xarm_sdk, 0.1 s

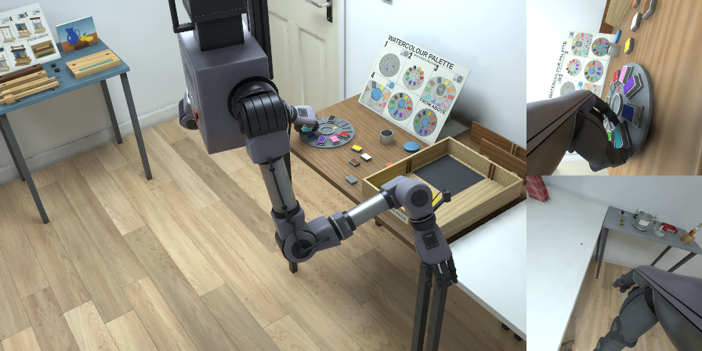R 439 -401 128, 25 23 -94, -2 -97 -24, 96, tips 15 -12 123, 26 105 124, 5 106 125, -16 106 122, -40 102 103. L 375 481 27, 19 53 -83, -98 18 -11, 22, tips 14 -19 124, 22 -69 126, 5 -44 68, -12 -41 60, -27 -39 54. Base. Camera -222 -1359 1307, 17 77 -61, 96 -28 -8
right.set_servo_cartesian([439.2, -400.7, 128.4, -165.7, -14.0, -4.4])
right.set_gripper_position(850)
right.move_thumb(15.1, -12.1, 123.1)
right.move_index(25.9, 105.5, 124.4)
right.move_middle(5.0, 106.4, 125.3)
right.move_ring(-16.1, 106.3, 121.7)
right.move_little(-39.7, 102.1, 103.2)
left.set_servo_cartesian([375.1, 481.2, 27.4, -172.5, 33.7, -96.0])
left.set_gripper_position(195)
left.move_thumb(14.2, -19.3, 124.4)
left.move_index(22.4, -68.7, 125.9)
left.move_middle(5.0, -43.9, 67.6)
left.move_ring(-11.5, -41.0, 59.6)
left.move_little(-27.4, -38.7, 54.2)
base.move(0.0, 0.0, 0.0)

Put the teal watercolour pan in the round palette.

right.set_servo_cartesian([439.2, -400.8, 128.5, -165.7, -13.9, -4.4])
right.move_thumb(15.0, -12.0, 123.1)
right.move_index(25.9, 105.4, 124.4)
right.move_middle(5.0, 106.3, 125.3)
right.move_ring(-16.1, 106.2, 121.8)
right.move_little(-39.7, 102.0, 103.2)
left.set_servo_cartesian([375.1, 481.1, 27.0, -172.5, 33.7, -96.0])
left.set_gripper_position(236)
left.move_thumb(15.2, -14.3, 124.4)
left.move_index(23.4, -73.7, 125.9)
left.move_middle(5.0, -43.9, 67.3)
left.move_ring(-11.7, -41.0, 59.7)
left.move_little(-27.6, -38.6, 54.3)
